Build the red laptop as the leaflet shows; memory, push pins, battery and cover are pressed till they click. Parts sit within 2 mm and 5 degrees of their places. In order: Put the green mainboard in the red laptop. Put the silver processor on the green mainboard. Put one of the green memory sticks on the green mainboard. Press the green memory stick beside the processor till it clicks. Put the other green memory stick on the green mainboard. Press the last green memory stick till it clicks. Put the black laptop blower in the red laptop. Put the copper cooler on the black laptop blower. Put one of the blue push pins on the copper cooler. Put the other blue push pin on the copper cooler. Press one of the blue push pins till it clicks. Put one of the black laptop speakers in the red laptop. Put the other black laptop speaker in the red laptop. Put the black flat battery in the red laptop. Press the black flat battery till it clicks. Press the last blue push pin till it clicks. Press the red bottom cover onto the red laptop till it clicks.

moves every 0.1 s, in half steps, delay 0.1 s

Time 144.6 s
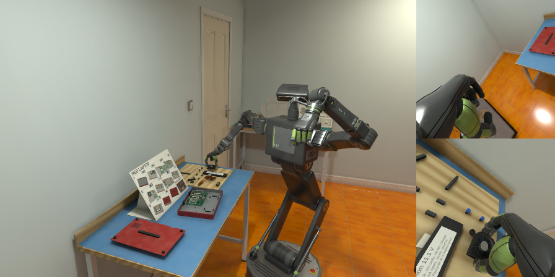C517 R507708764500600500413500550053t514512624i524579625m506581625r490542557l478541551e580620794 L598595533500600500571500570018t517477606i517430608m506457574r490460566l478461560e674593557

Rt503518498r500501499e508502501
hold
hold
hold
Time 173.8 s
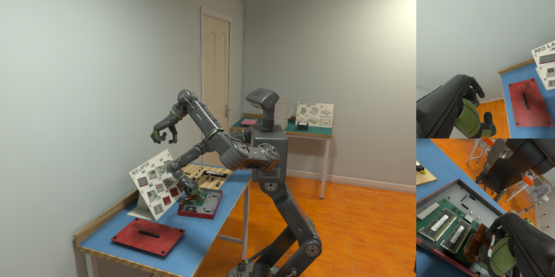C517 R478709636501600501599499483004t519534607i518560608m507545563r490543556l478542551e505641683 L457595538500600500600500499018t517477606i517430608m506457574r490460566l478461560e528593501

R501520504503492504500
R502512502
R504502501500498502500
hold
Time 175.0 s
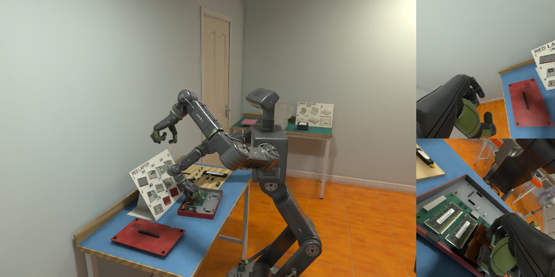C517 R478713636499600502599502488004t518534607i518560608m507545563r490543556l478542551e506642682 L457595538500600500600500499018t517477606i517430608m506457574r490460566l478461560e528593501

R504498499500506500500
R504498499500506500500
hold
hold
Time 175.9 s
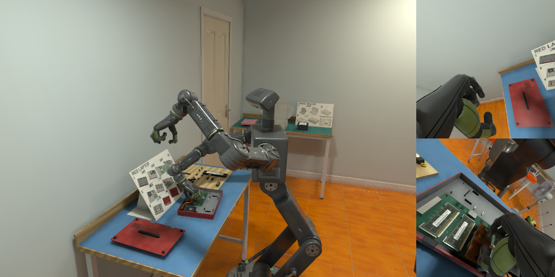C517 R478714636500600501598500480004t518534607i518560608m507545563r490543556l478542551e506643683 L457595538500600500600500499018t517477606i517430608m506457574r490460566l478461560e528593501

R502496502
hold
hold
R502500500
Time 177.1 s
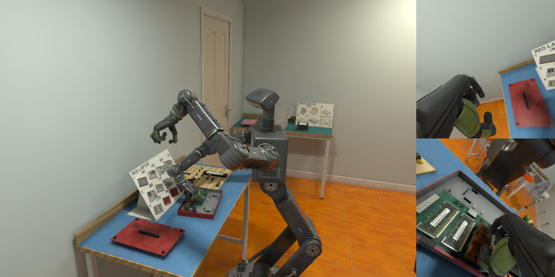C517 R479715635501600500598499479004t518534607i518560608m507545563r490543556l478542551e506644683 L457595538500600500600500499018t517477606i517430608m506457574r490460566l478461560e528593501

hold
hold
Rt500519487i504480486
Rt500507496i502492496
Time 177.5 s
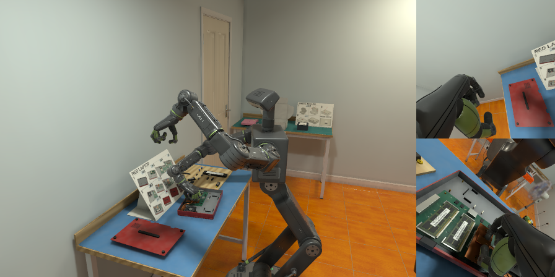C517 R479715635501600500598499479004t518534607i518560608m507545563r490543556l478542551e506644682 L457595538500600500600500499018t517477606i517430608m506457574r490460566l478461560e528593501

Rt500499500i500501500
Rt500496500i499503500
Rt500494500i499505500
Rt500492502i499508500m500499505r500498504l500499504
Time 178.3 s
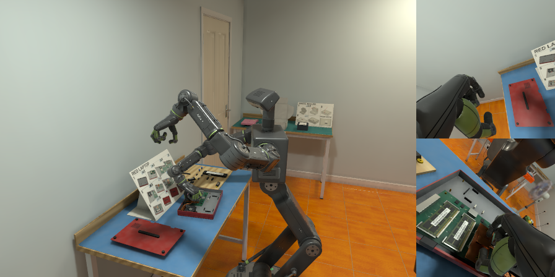C517 R479716636500600500598500479014t518528606i517569607m507544571r490541562l479540556e506644683 L457595538500600500600500499018t517477606i517430608m506457574r490460566l478461560e528593501

Rt499500499i499501500m500500503r500499504l500499503
Rt500505499i501494499m499500500r500499502l501499502
Rt501511496i502488496m500500497r500500498l501500499
Rt502516493i503484493r500500497
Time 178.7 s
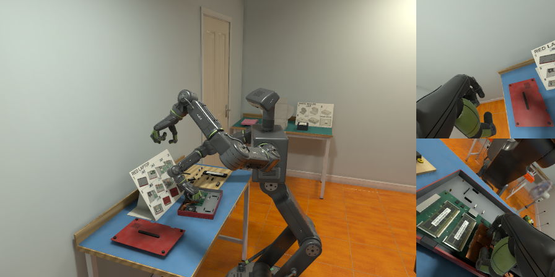C517 R478716636500600500598500479007t518532605i518564606m506544572r490540565l479539558e506644683 L457595538500600500600500499018t517477606i517430608m506457574r490460566l478461560e528593501

Rt499495502i499503502m500500502r500500501l500500501
R504488501t499492502i499506503m500500502r500500502l500500502
R504478501t499491503i499507504m500500502r500500502
R502466502t500495501i500503501m500500501r500500501l500500501
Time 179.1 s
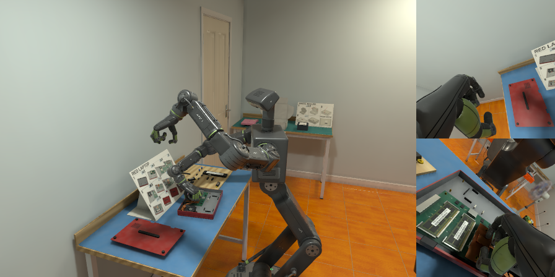C517 R479715636500600500598500479012t517528606i517566607m506543573r490540565l479539559e506644683 L457595538500600500600500499018t517477606i517430608m506457574r490460566l478461560e528593501

R502460502t500499500i500499500
R502456500i500499499m500500501
R502460500t500501500
R500474502t500501500
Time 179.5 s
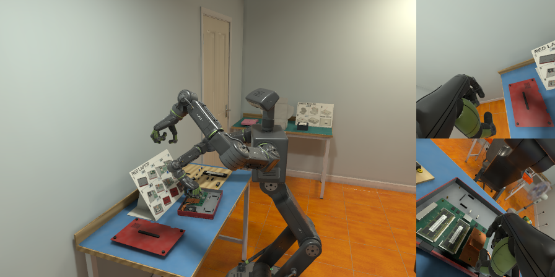C517 R479706635500600500598500479015t517526606i517567608m506543574r490540566l478539559e505639686 L457595538500600500600500499018t517477606i517430608m506457574r490460566l478461560e528593501

R503490504
hold
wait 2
Rt500498504i499504506m500500504
Rt501488514i500515516m499505523
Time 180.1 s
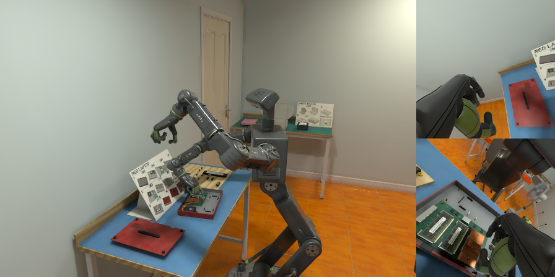C517 R479705636500600500598500479015t517526607i517568609m506543575r490540566l478539559e505638686 L457595538500600500600500499018t517477606i517430608m506457574r490460566l478461560e528593501

Rt500473518i501529517m498522542
Rt500467513i506531510m497555545
Rt499474503i506522501m500553528
Rt498487499i505510499m503539509
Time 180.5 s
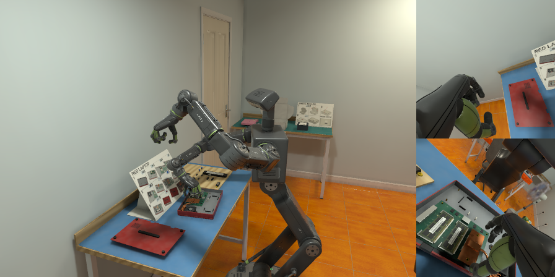C517 R479705636500600500598500479087t517494625i521603625m504588625r490540566l478539559e505638686 L457595538500600500600500499018t517477606i517430608m506457574r490460566l478461560e528593501

Rt498494498m503518500
hold
Ri501501500m500504500
hold
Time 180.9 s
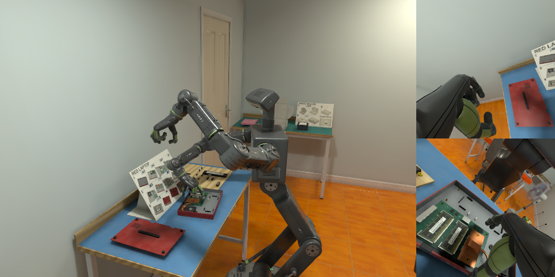C517 R479705636500600500598500479096t515489623i523606624m507606625r490540566l478539559e505638686 L457595538500600500600500499018t517477606i517430608m506457574r490460566l478461560e528593501

hold
R504490514500508500500t500513502i500490502m500493500
R504480530500518500500t500519502i500488501m500488500
R505476546500526500500i500487501m500489500
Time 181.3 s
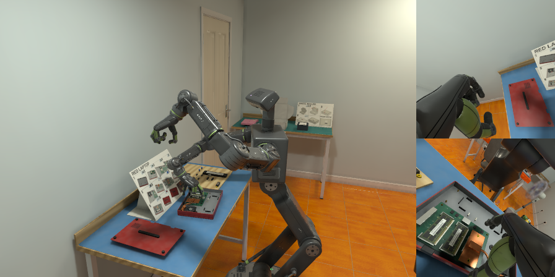C517 R479703638501600500596500473086t515498624i524597626m506600626r490540566l478539559e506638691 L457595538500600500600500499018t517477606i517430608m506457574r490460566l478461560e528593501

R506478556500532500500t500513500i500490499m500489500
R508480564500536500500t500512500i500489500m500488500
R508482566500536500500t500512500i500489500m500488500e529484574
R506486568500536500500t500512500i500488500m500488500
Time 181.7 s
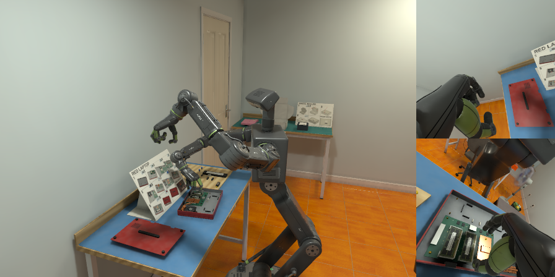C517 R480699651500600501586500450055t515514625i524584626m506585626r490540566l478539559e511635707 L457595538500600500600500499018t517477606i517430608m506457574r490460566l478461560e528593501

R506488568500538500500t500509500i500488500m500488500
R508488568500538500500t500509500i500488500m500488500
R508488568498536500500t500508500i500488500m500487500
R508490568498536500500t500503499i500497499m500497499
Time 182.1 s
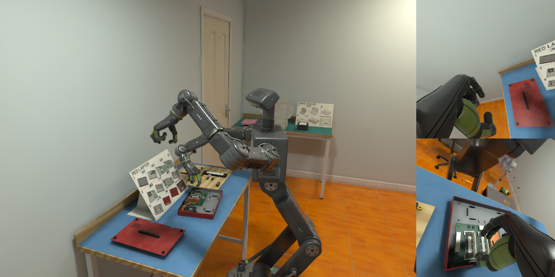C517 R481697665500600500569500428029t515526625i524569626m506570626r490540566l478539559e521633721 L457595538500600500600500499018t517477606i517430608m506457574r490460566l478461560e528593501

R506492568500538500500t501519494i499489497m500490496r500500498l500500498
R506494568500538500500t500506498i500496499m500496498r499500500l501500500
R508494570500536500500t502521493i499487497m500488496r500500498l501500499
R508494568500536500500t499492503i500502501m500501502r500500501l500500501
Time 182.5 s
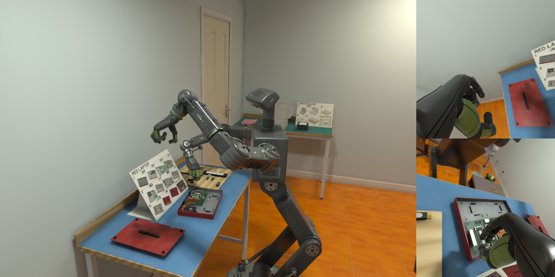C517 R482696680501600500547500412008t516538621i523560624m506562623r490540565l479539559e532632733 L457595538500600500600500499018t517477606i517430608m506457574r490460566l478461560e528593501

R506494568500538500500t500505499i499497500m500498500r500501500l500500499
R508494568500538500500t499487504i501507502m500505503r500500502l500500501
R508496568500536502500r500500501
R506496568500536502500
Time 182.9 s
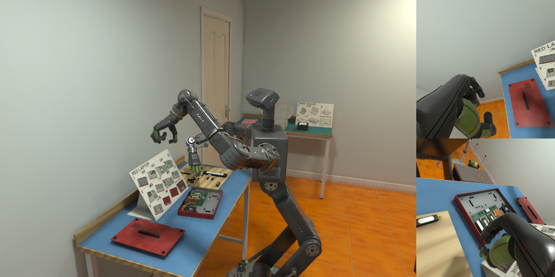C517 R483695694500600500521500402015t515533623i524563625m506563625r490540566l479539559e543630741 L457595539500600500600500499018t517477606i517430608m506457574r490460566l478461560e528593501

R506496568500538500500
R508496568500538500500
R508498568500536500500
R506498568502536500500
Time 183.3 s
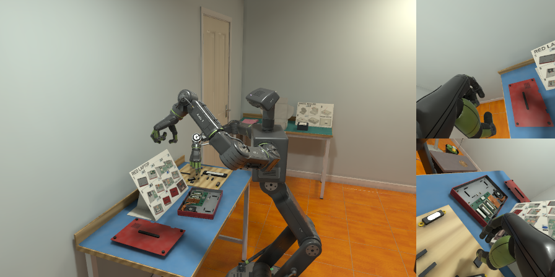C517 R484694707500600499496499400020t515530624i524564625m506564625r490540566l479539559e551629745 L457595539500600500600500499018t517477606i517430608m506457574r490460566l478461560e528593501

R506498566502538500500
R508498566500538500500
R508500566500536502500
R508500568500536502500
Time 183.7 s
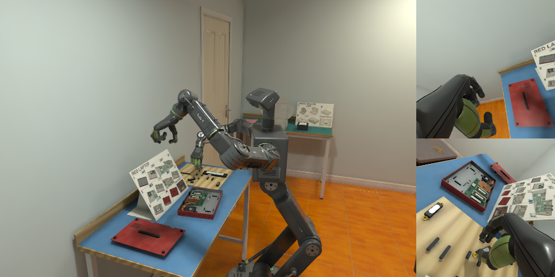C517 R485695723500600500466500406020t515530624i524564625m506564625r490540566l479539559e562627749 L457595539500600500600500499018t517477606i517430608m506457574r490460566l478461560e528593501

R506500568500538500500
R506500566500538500500
R506500564502536500500
R508502566502536500500
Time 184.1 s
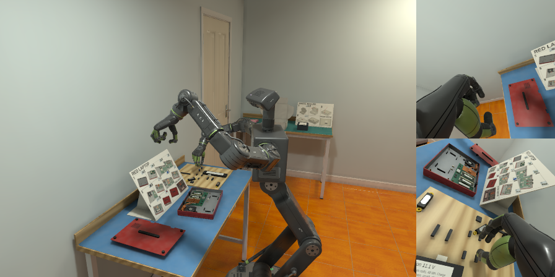C517 R486695738500600500441500419020t515530624i524564625m506564625r490540566l479539559e569626750 L457595539500600500600500499018t517477606i517430608m506457574r490460566l478461560e528593501

R508502566500538502500
R508504566500538502500
R508504566502536500500
R508506564500536500500
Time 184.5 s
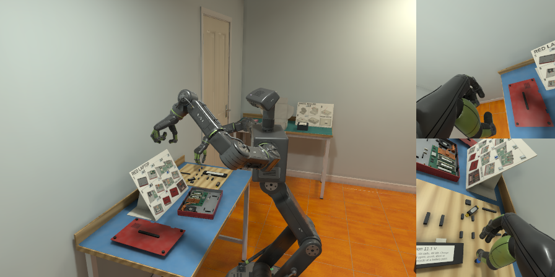C517 R487697752500600500421500439020t515530624i524564625m506564625r490540566l479539559e573625751 L457595539500600500600500499018t517477606i517430608m506457574r490460566l478461560e528593501

R507508562500536500500
R507508560502536500500
R506508554502532500500
R504510542500526502500
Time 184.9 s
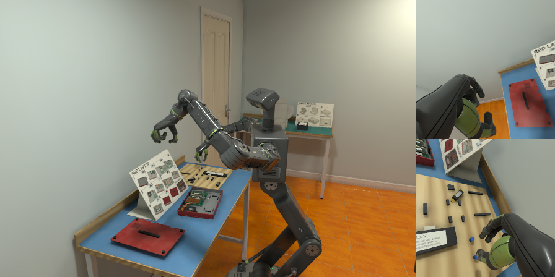C517 R489699765500600500408500461020t515530624i524564625m506564625r490540566l479539559e575625751 L457595539500600500600500499018t517477606i517430608m506457574r490460566l478461560e528593501

R504510528500518502500
R502504514502510500500
hold
hold
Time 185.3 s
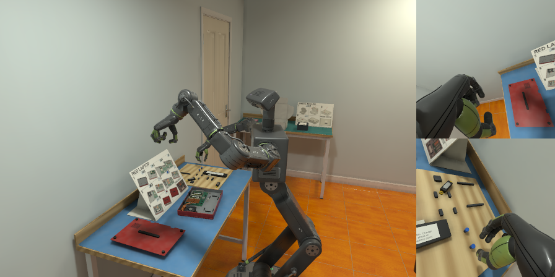C517 R489701769500600500405500470020t515530624i524564625m506564625r490540566l479539559e575625751 L457595539500600499600500499018t517477606i517430608m506457574r490460566l478461560e528593501

hold
hold
R502496498
R501496496
hold
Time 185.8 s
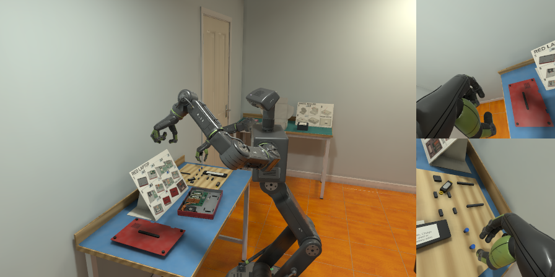C517 R489700769500600500405500469020t515530624i524564625m506564625r490540566l479539559e575625751 L457595539500600499600500499018t517477606i517430608m506457574r490460566l478461560e528593501

hold
hold
R500518498
R497540496
R497546496500498500500e477512495
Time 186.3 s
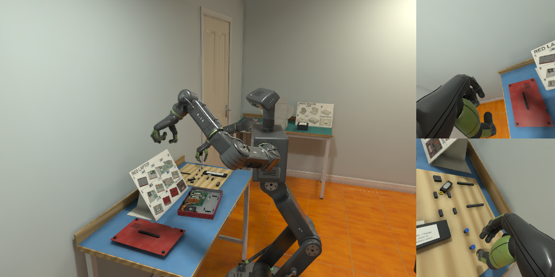C517 R488703769500600500405500469020t515530624i524564625m506564625r490540566l479539559e573627750 L457595539500600500600500499018t517477606i517430608m506457574r490460566l478461560e528593501

R498538498
R500528498
R502526498
R502512500
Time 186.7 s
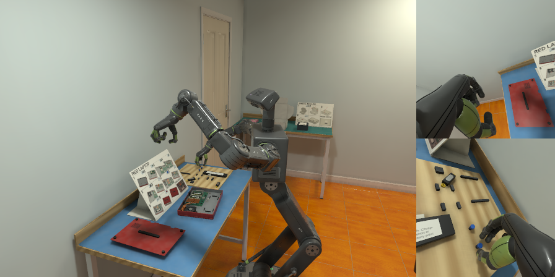C517 R488712769500600500405500469020t515530624i524564625m506564625r490540566l479539559e569629750 L457595539500600499600500499018t517477606i517430608m506457574r490460566l478461560e528593501

hold
hold
Rt500504500i500496500m500495500
hold
Rt500504500
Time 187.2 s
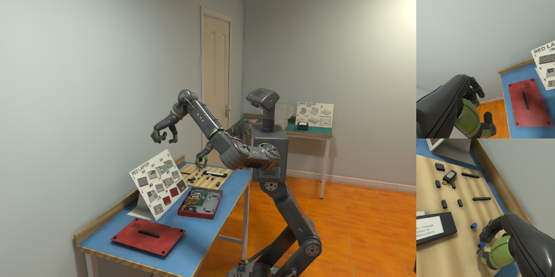C517 R488713769500600500405500469016t515531624i524563625m506562625r490540566l479539559e569629750 L457595539500600500600500499018t517477606i517430608m506457574r490460566l478461560e528593501

Rt500503500i500496500m500495500
Rt500503500i500496500m500495500
Rt499503500i500496500m500495500
Rt499503500i500496500m500495500
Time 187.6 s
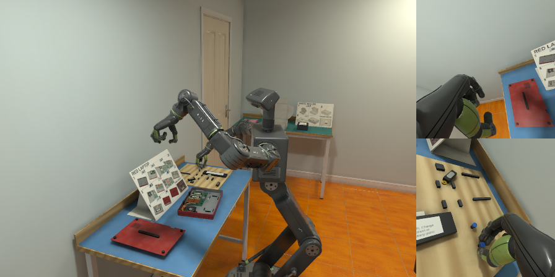C517 R488713769500600500405500469007t516535624i524558625m506556625r490540566l479539559e569629750 L457595539500600500600500499018t517477606i517430608m506457574r490460566l478461560e528593501

Rt500499500i500496500m500500499
Ri500495500m500501499
Rt500503499i499499500m500497499
Rt500509498i499499499m500495499r500500498l500500498
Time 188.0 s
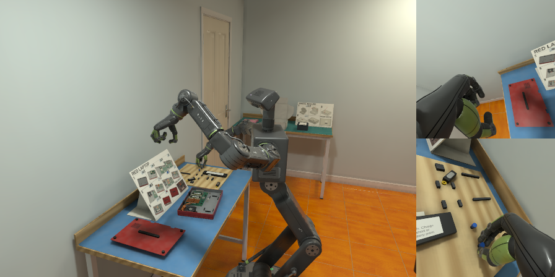C517 R488713769500600500405500469006t515534624i524555626m506556625r490540566l479539559e569629750 L457595539500600500600500499018t517477606i517430608m506457574r490460566l478461560e528593501

Rt500507498i499500499m500496499r500500497
Rl501500497
Rt500505499i499498499r500500497
R502498498r500500497l501501498
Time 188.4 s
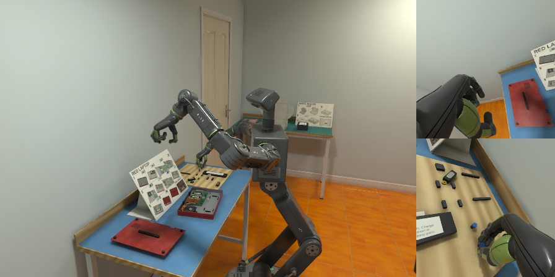C517 R488713769500600500405500469004t515536624i524556625m506555625r490540563l479539557e569629750 L457595539500600499600500499018t517477606i517430608m506457574r490460566l478461560e528593501

Rl500501498
hold
R502496498r500501499
R502488498
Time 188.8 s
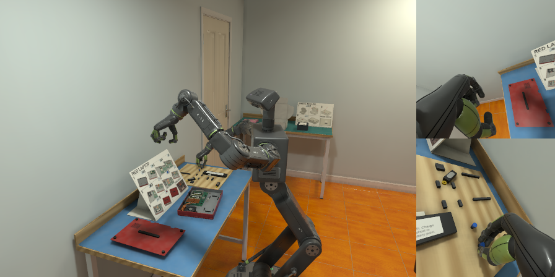C517 R488713769500600500405500469005t515536624i523556625m506555625r490540561l479540555e569629750 L457595539500600500600500499018t517477606i517430608m506457574r490460566l478461560e528593501

R502478498
R502466500
R501458496
R498452472500494500500
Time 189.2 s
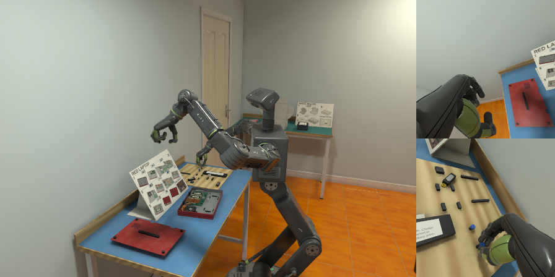C517 R488709769500600500405500469005t515536624i523556625m506555625r490541560l479540555e571628750 L457595539500600499600500499018t517477606i517430608m506457574r490460566l478461560e528593501

R494452444500486500500
R492458418500480500500
R489468401500478500500
R488476391498476500500
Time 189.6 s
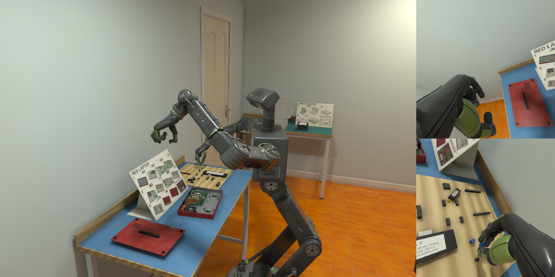C517 R486699756500600501409500458005t515536624i523556625m506555625r490541560l479540555e575624751 L457595539500600499600500499018t517477606i517430608m506457574r490460566l478461560e528593501

R485480387498474500500
R485484387500474500500
R487488389500476500500
R489490388498476500500
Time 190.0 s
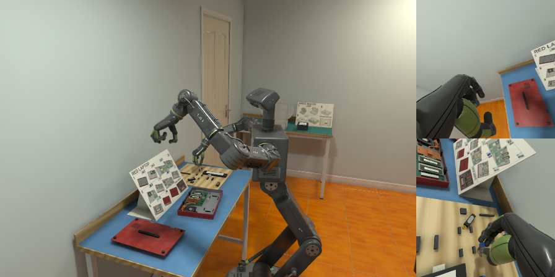C517 R483696735500600500417500444005t515536624i523556625m506555625r490541560l479540555e573624751 L457595539500600500600500499018t517477606i517430608m506457574r490460566l478461560e528593501

R487490389498474500500e459502494
R487492389500474500500i500499500m500496499
R487494389500476500500
R489498388500476500500
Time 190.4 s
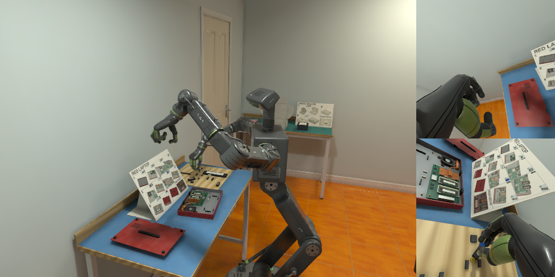C517 R480694708500600501431500428005t515536624i524556625m507555626r490541560l479540555e562625749 L457595539500600499600500499018t517477606i517430608m506457574r490460566l478461560e528593501

R487496389500474500500
R487498389498474500500
R487500389498476500500
R489502388500476500500t499505498m499496497r500501499l500500499e424506463
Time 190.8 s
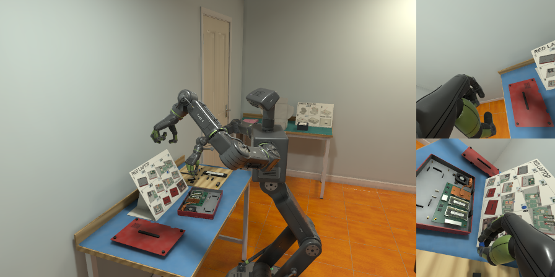C517 R477694684500600500445500416005t515536624i524556626m507555626r490541560l479540555e548628744 L457595539500600500600500499018t517477606i517430608m506457574r490460566l478461560e528593501

R489502388500474502500
R487504389500474502500i500498499
R488508391500476500500
R488512397498476500500t499506499m500496499
